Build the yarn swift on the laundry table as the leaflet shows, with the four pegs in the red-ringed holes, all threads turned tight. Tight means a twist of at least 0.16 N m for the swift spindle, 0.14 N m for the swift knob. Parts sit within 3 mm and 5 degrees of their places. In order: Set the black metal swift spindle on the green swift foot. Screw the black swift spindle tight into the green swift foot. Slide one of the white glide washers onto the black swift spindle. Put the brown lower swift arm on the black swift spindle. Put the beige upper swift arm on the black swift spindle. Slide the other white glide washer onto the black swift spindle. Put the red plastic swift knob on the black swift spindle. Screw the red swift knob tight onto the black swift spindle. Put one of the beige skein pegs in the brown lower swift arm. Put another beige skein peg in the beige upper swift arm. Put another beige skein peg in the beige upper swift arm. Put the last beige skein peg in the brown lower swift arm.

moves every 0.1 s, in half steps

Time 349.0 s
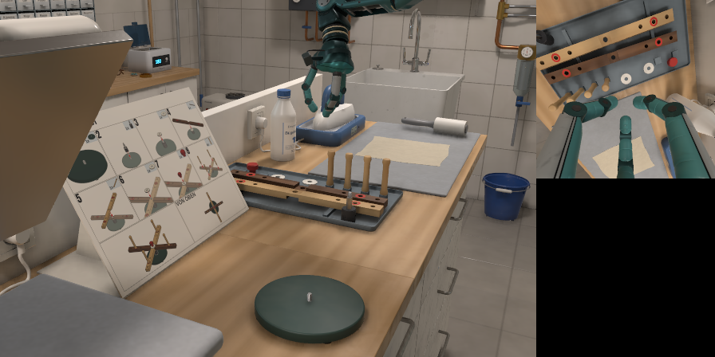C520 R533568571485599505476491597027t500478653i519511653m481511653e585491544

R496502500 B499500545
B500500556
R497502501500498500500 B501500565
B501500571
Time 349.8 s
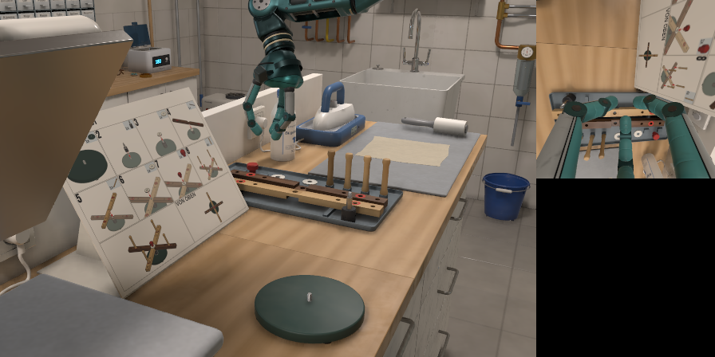C520 R501568517484599499440491579027t500478653i519511653m481511653e560491513

B500500563
B500500555
R501500502 B500500544
R502500503 B500500531
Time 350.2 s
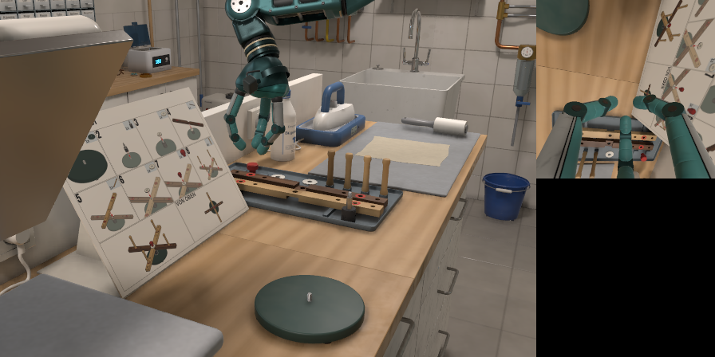C520 R494569494485599497428491569027t500478653i519511653m481511653e553491498

B500500518
R501498504
R501500504500502500500
hold
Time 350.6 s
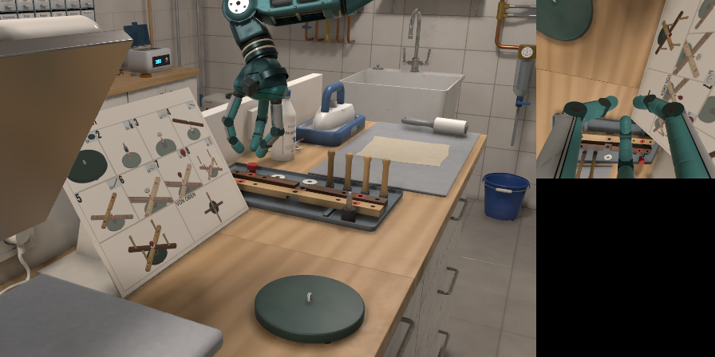C520 R494569491485599497428491568027t500478653i519511653m481511653e552491495

R500498500500500500500
R500498500
hold
R500500500
hold
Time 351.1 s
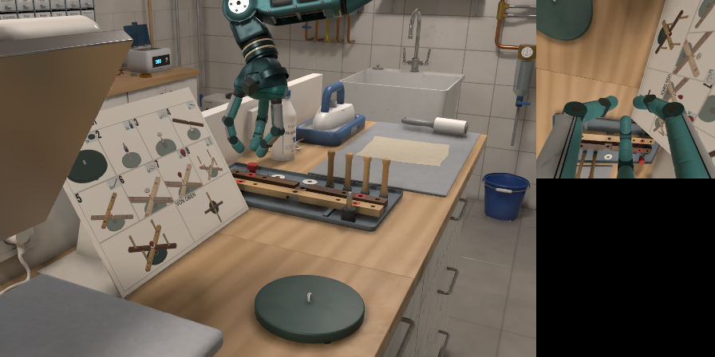C520 R494568492485599497427491568027t500478653i519511653m481511653e552491495

hold
R484504501499488510500
R469510501498476523500
R462514501498466530500
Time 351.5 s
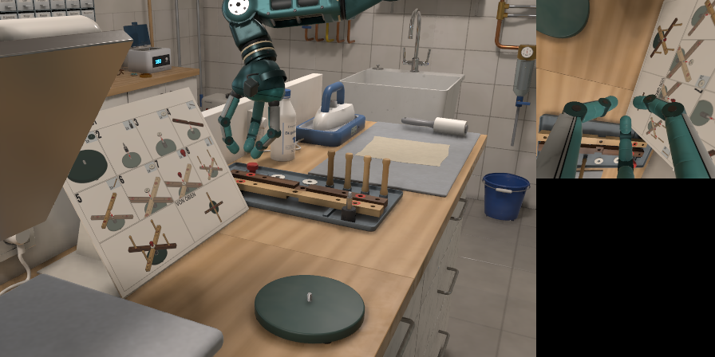C520 R491570492478597494423486562027t500478653i519511653m481511653e553493495

R459512503499462532500
R467512501501464526500e516572499
R476508499501470523500e518580498
R482506498500472522500e514556500
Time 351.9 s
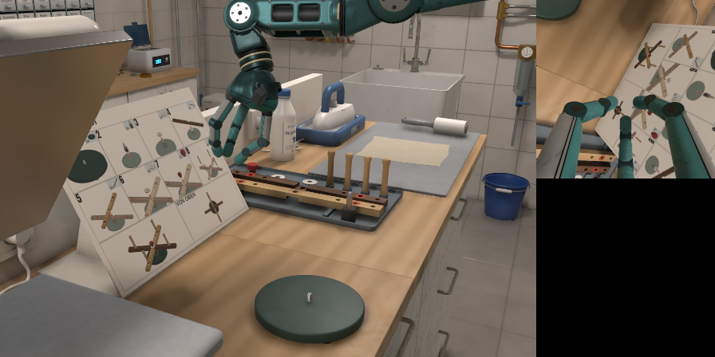C520 R483572491461591486414469540027t500478653i519511653m481511653e555504495

R482506498502472521500
R481508496503464527500
R478508493506444537500
R486510490510428544500
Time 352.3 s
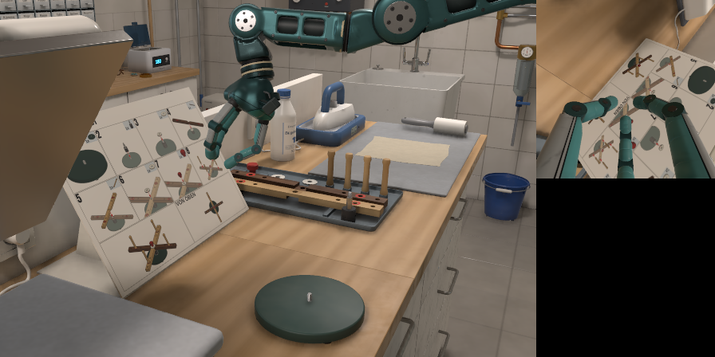C520 R479573490449582474414451513027t500478653i519511653m481511653e558512496

R499508488516420545500
R518510488522418543500
R535512491524416539500
R552514494528418534500
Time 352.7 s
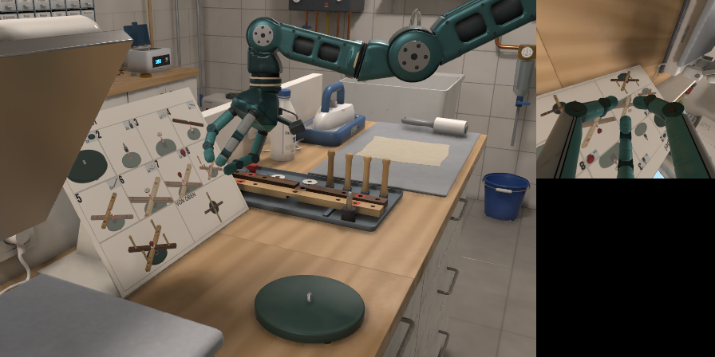C520 R482575487448570451443429459027t500478653i519511653m481511653e566529495

R563516501532418529500
R574520506535420524500
R582522515540420521500
R589522522544422516500
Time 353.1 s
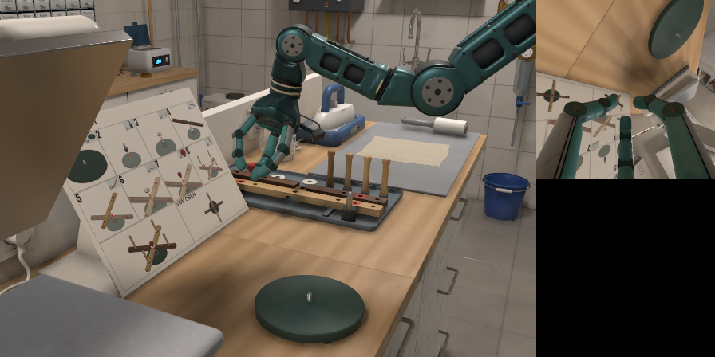C520 R498579489466576444494439421027t500478653i519511653m481511653e578543494

R595518531545426511500
R598514538546432508500
R597510544547436505500
R593506546548442499500
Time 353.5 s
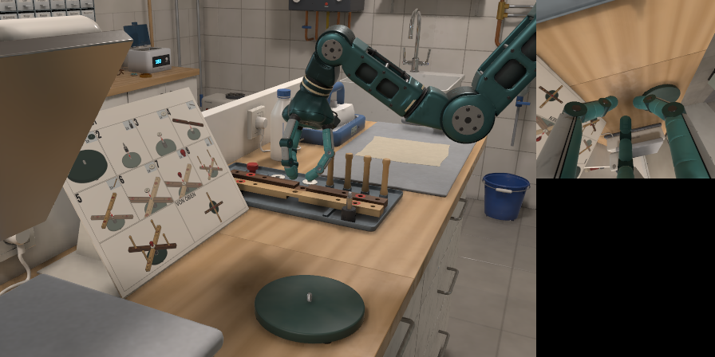C520 R519583497486591461541470414027t500478653i519511653m481511653e592554491

R586500546545450496500
R578496544540456495500
R565494540534464494500
R554492534530472494500
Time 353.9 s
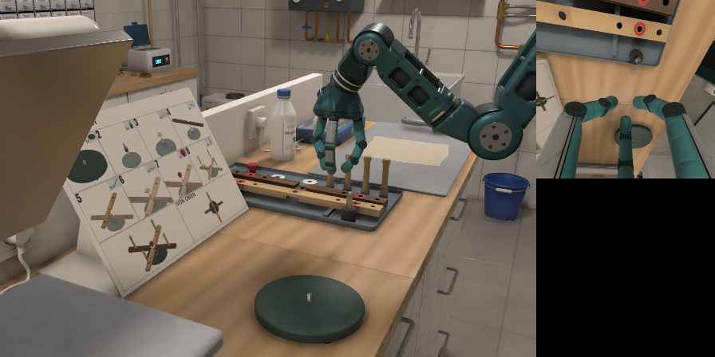C520 R534582507496599485565491425027t500478653i519511653m481511653e603560489

R539492527523480494500
R526494517514486496500
R512496507508494497500
hold
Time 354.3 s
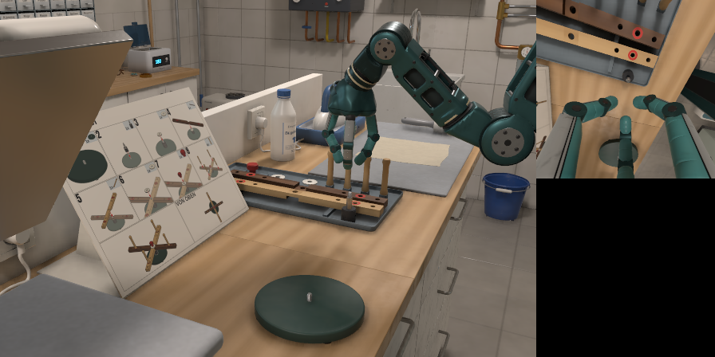C520 R542581512500600500575500434027t500478653i519511653m481511653e607562488

R500500500
hold
hold
R505526511500506500500
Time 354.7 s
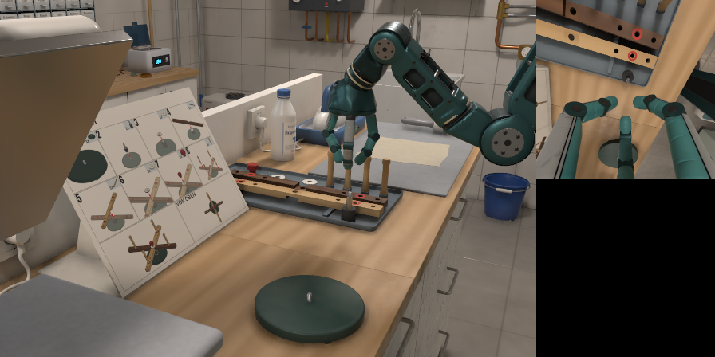C520 R542581513500600500575501433027t500478653i519511653m481511653e607562488

R510552522500512500500
R513568523500512500500
R509574518500508500500
R506572508
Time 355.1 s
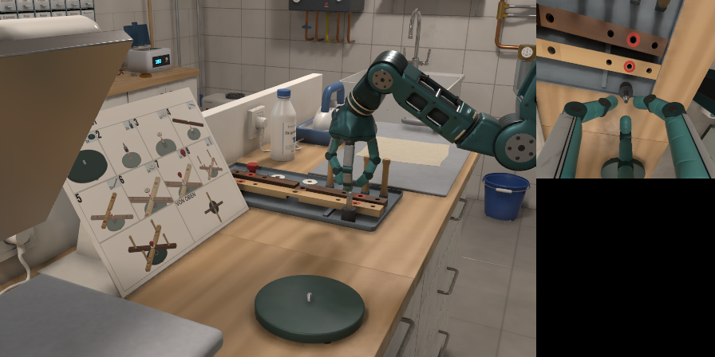C520 R544596517501600500569499428027t500478653i519511653m481511653e614564487

R501562502
R500548500
R500534500
R500518500
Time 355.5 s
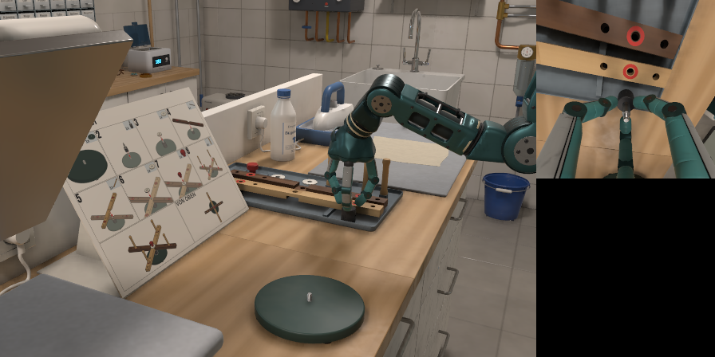C520 R544606517500600500569500428027t500478653i519511653m481511653e617565486

hold
hold
hold
Rt500506500i495497500m505497500
hold
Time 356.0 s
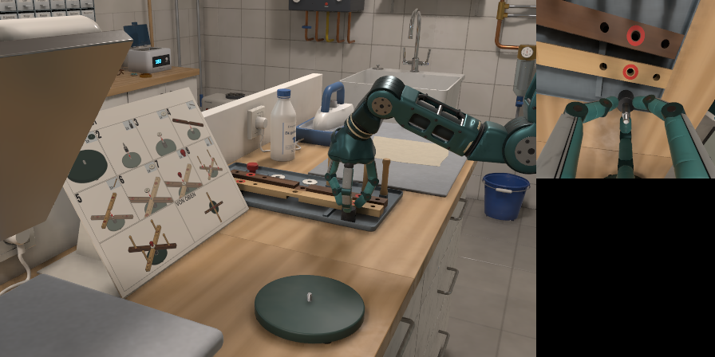C520 R544606517500600500569500428022t500481653i517510653m482510653e618565486

Rt500506500i495497500m505497500
Rt500506500i495497500m505497500
Rt500506500i495497500m505497500
Rt500506500i499500500m503499500
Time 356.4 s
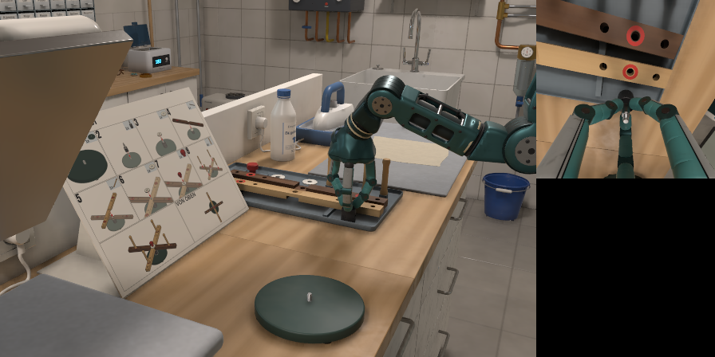C520 R544606517500600500569500428012t500487653i513508654m486508654e618565486

R500502500t500502500i497498499
Rt500506496i491495495m509495495
Ri490494495
hold
hold
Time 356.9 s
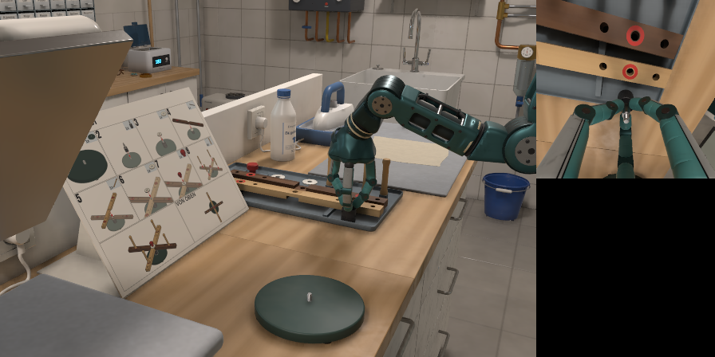C520 R544606517500600500569500428011t500488652i513508654m486508654e618565486

hold
R498474497
R494446487
R482442452
